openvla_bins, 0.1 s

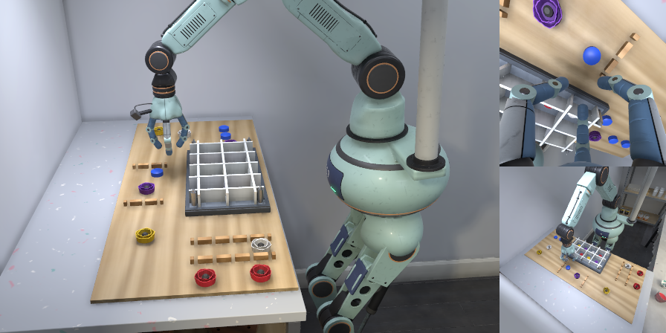R -226 -58 1420, 1 89 46, -14 -45 88, 48, tips 0 -31 146, 28 16 147, -27 16 146. Base. Camera 685, 0 -89 -45

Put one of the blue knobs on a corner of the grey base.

117 137 131 128 128 128 86 128 128 128 128 128 128 128 128 128 128 128 128
